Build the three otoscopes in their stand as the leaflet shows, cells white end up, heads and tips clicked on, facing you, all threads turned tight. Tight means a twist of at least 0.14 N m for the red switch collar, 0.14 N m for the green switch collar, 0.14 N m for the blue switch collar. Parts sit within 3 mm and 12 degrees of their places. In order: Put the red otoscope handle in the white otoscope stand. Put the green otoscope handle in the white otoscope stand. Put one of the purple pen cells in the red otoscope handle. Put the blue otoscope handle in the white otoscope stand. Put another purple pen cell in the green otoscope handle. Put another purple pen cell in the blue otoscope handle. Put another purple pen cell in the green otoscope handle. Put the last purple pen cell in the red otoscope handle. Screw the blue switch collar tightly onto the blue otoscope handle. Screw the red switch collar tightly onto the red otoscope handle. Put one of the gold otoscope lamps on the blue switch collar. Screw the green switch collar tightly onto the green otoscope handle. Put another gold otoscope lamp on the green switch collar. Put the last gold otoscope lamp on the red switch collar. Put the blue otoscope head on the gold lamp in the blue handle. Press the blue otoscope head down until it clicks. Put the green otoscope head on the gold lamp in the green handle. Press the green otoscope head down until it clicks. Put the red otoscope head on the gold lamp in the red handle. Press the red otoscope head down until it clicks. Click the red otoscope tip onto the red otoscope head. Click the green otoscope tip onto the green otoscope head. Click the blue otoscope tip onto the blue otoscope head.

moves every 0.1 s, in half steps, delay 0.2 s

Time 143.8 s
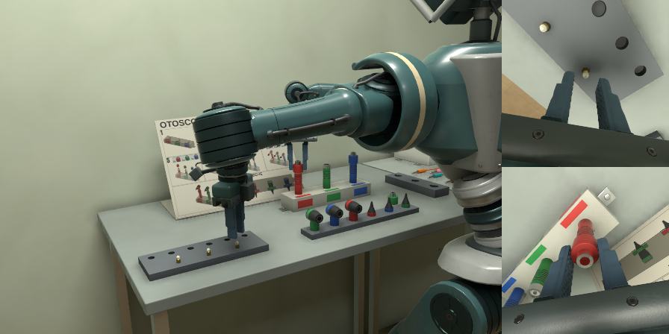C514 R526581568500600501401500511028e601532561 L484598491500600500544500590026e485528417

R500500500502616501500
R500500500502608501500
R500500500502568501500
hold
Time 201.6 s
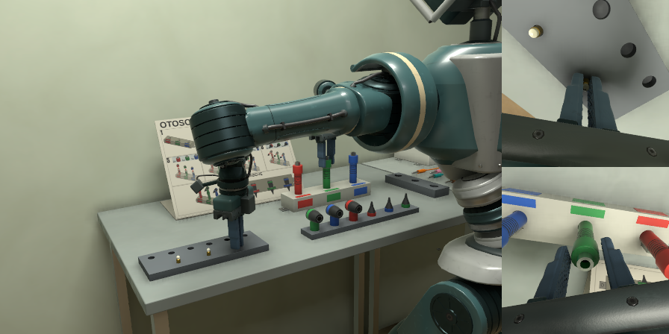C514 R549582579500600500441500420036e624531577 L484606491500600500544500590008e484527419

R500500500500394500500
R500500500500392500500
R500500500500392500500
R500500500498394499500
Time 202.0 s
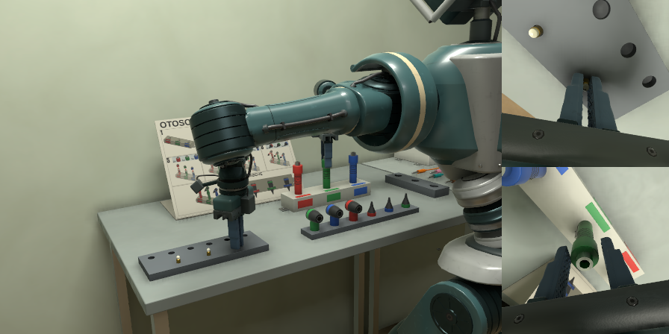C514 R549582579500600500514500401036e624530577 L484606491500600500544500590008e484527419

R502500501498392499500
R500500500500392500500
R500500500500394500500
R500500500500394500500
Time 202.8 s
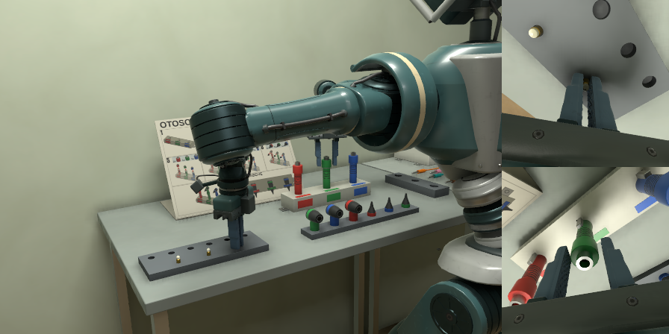C514 R549582579500600500599500513036e624528577 L484606491500600500544500590008e484527419

R500500500500392500500
R500500500500392500500
R500500500501392498500
R502500501501416498500
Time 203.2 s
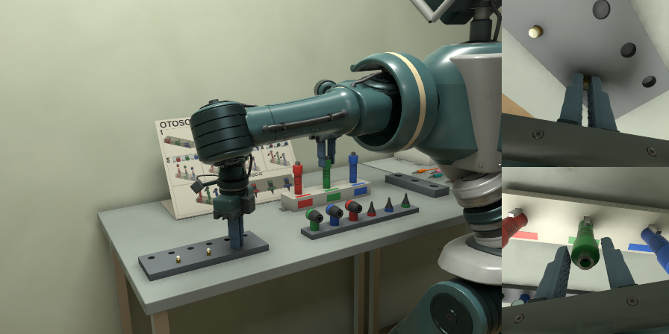C514 R549582579499600500569501572036e624528577 L484606491500600500544500590008e484527419

R500500500500458500500
hold
hold
R500500500500500500487
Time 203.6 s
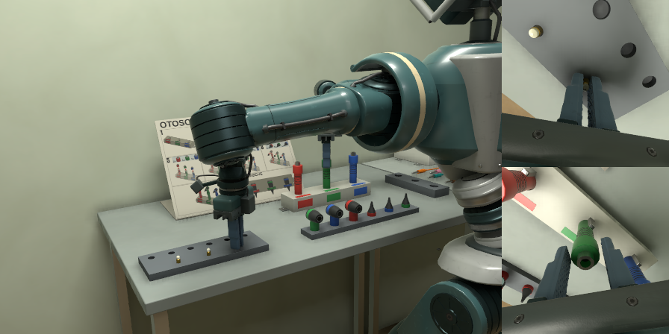C514 R549582579499600500518500598036e624527577 L484606491500600500544500590008e484527419

hold
hold
hold
R500500500500526500500
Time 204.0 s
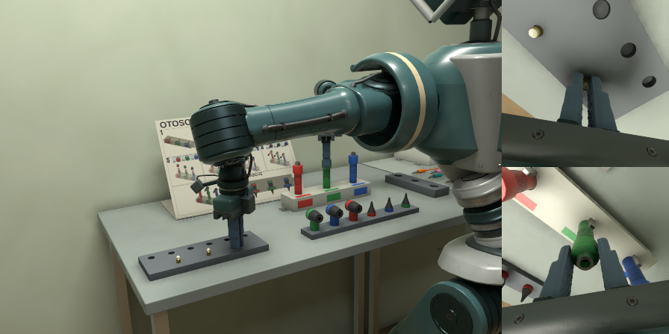C514 R549582579499600500518500598028e624527577 L484606491500600500544500590008e484527419

R500500500500570500493e496508499
R500500500500602500500
R500500500500612500500
R500500500500614500500
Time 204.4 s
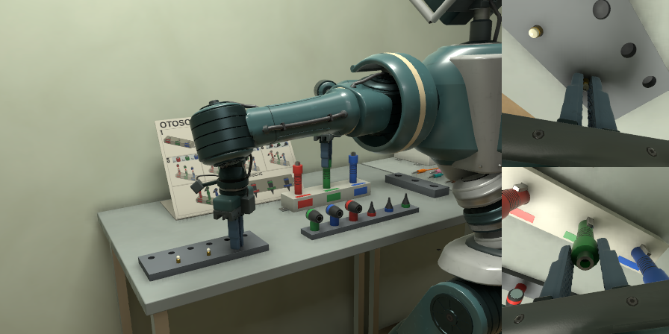C514 R549582579499600500540500592028e624528577 L484606491500600500544500590008e484528419

R500500500500616500500
R500500500500616500500
R502500501500616500500
R502500501500614500500
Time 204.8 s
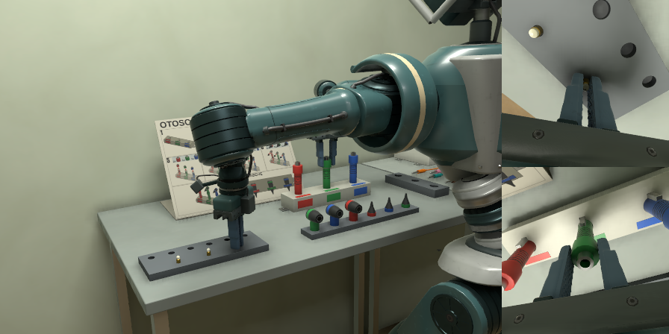C514 R549582579499600500597501523028e624529577 L484606491500600500544500590008e484528419

R502500501500614500500
R500500500500616500500
R500500500500616500500
R500500500500614500500
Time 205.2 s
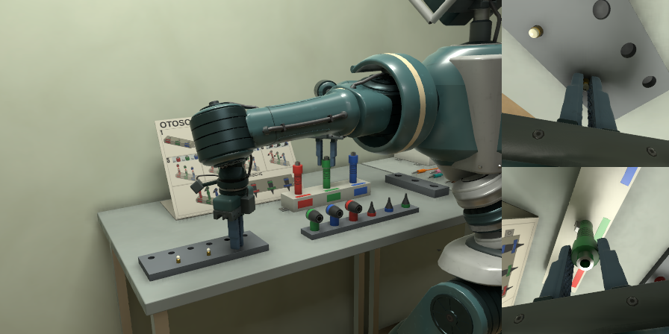C514 R549582579499600500583501444028e624529577 L484606491500600500544500590008e484528419

R500500500500614500500
R500500500500616500500
R500500500500616500500
R500500500500616500500
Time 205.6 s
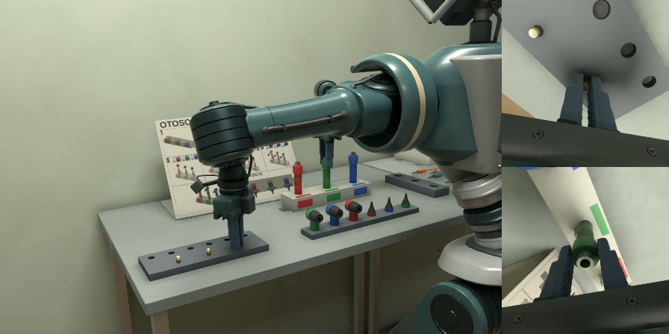C514 R549582579499600500524500403028e624530577 L484606491500600500544500590008e484528419

R500500500500616500500e497512498
R500500500500614500500
R500500500500614500500
R500500500500614500500
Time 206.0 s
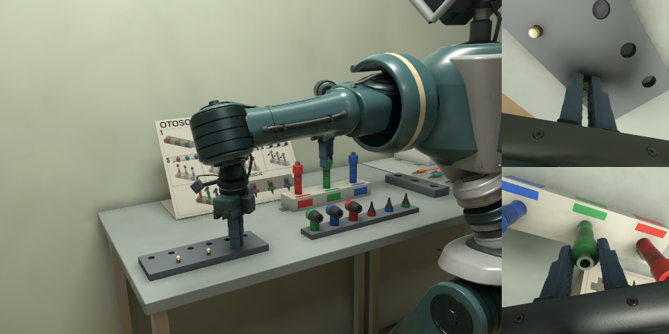C514 R549582579500600500436500423028e624531577 L484606491500600500544500590008e484528419

R500500500500614500500
R500500500500616500500
R500500500500614500500
R500500500500616500500
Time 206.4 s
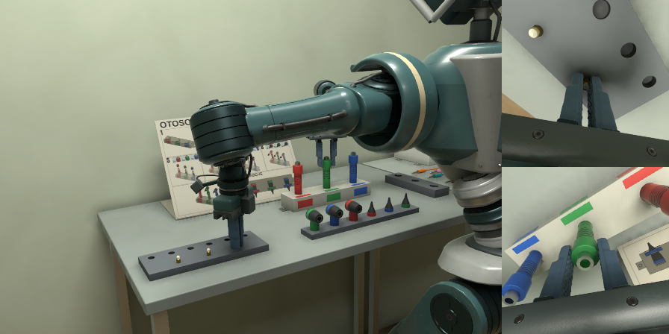C514 R549582579500600500400500495028e623533577 L484606491500600500544500590008e484528419

R500500500500616500500
R500500500500614500500
R500500500500614500500
R500500500500590500500
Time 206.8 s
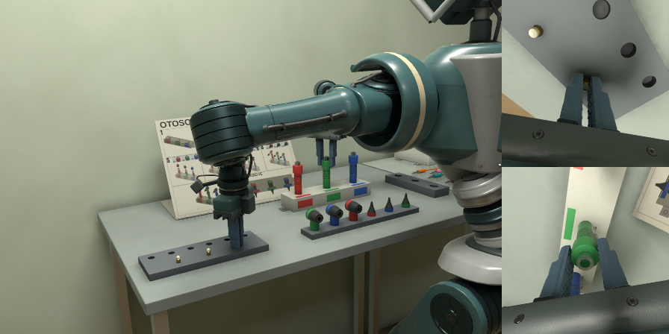C514 R549583579500600500430500571028e623535576 L484606491500600500544500590008e484528419

R500500500500546500500
R500500500500514500500
hold
hold
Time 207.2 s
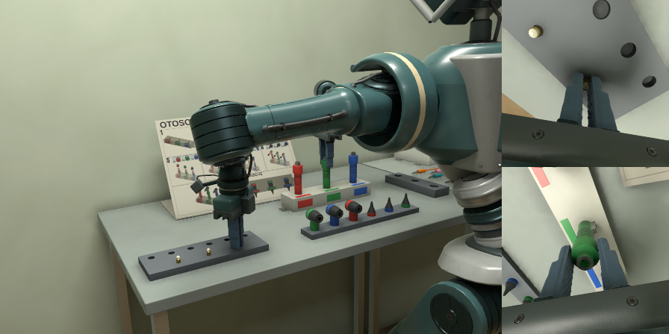C514 R549583579500600499473500596028e623536576 L484606491500600500544500590008e484528419

R500500500502500501510
R500500500500500500508
hold
hold
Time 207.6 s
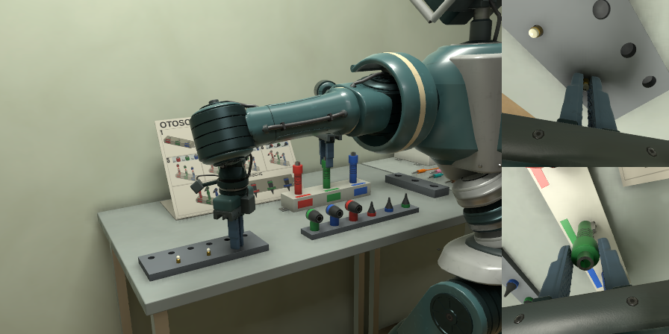C514 R549583579499600500474500597034e623536576 L484606491500600500544500590008e484528419

R500500500502474501500
R500500500502430501500
R500500500501398498500
R500500500501388498500
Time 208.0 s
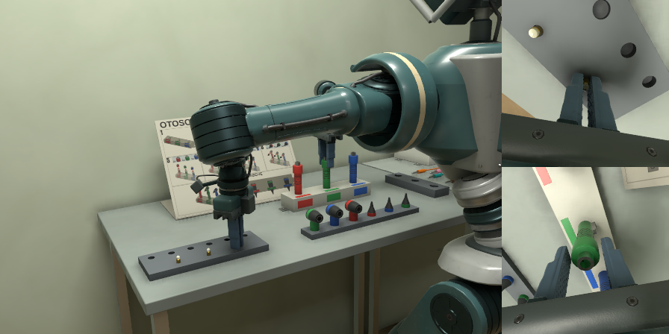C514 R549583579499600500461500592036e623536576 L484606491500600500544500590008e484528419

R500500500500386500500
R500500500498384499500
R500500500500384500500
R500500500500384500500
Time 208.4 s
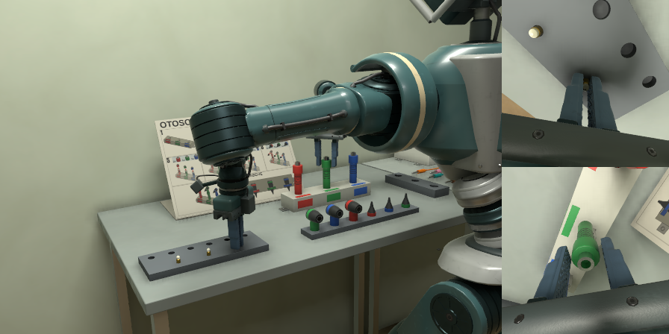C514 R549583579499600500407499536036e624534576 L484606491500600500544500590008e484528419

R500500500500386500500
R500500500500386500500
R500500500500386500500
R500500500500386500500
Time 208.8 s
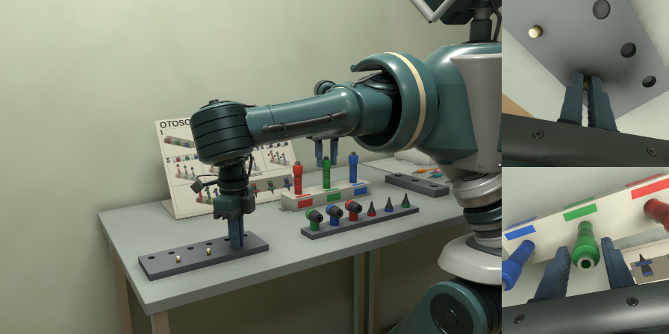C514 R549583579500600500407500464036e624532577 L484606491500600500544500590008e484528419

R500500500500384500500
R500500500500386500500
R500500500500386500500
R500500500500386500500
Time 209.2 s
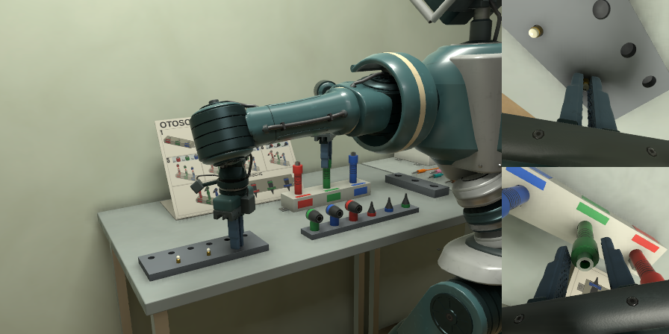C514 R549583579499600500473500404036e624531577 L484606491500600500544500590008e484528419

R500500500500384500500
R502500501500384500500
R502500501501384498500
R500500500501386498500
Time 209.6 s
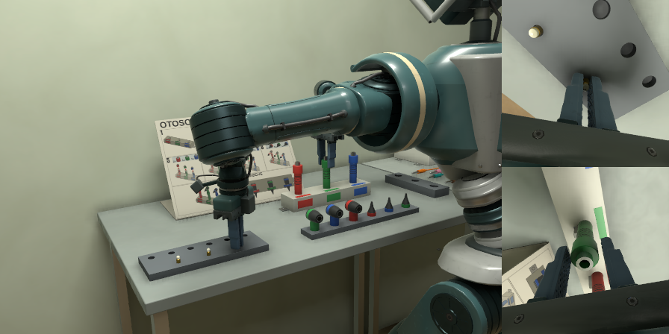C514 R549583579499600500544500410036e624530577 L484606491500600500544500590008e484528419

R498500499500386500500
R500500500498386499500
R500500500498386499500
R500500500500386500500
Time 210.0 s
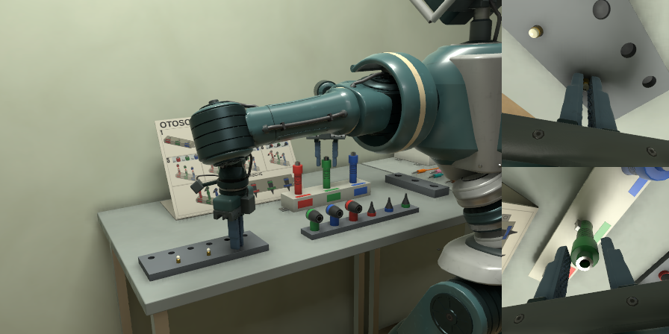C514 R549583579499600500598501482036e624529577 L484606491500600500544500590008e484528419

R500500500500386500500
R500500500500386500500
R500500500500386500500
R500500500500384500500
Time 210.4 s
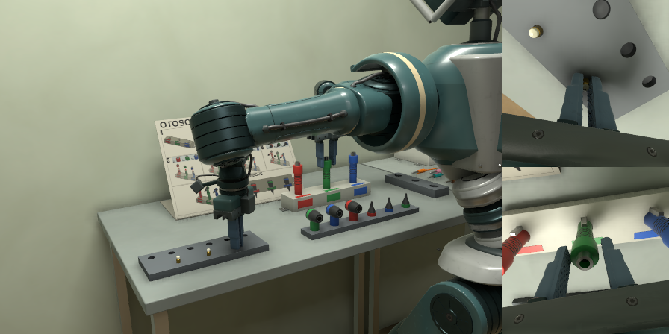C514 R549583579499600500585500552036e624528577 L484606491500600500544500590008e484528419

R500500500500410500500
R500500500501454498500
hold
hold
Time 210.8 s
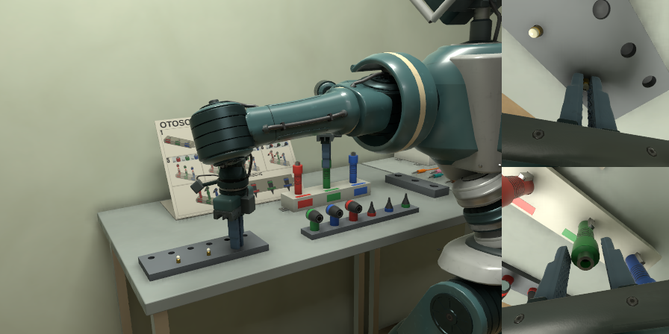C514 R549583579499600500521500598036e624527577 L484606491500600500544500590008e484528419

R500500500500502500487
hold
hold
R500500500
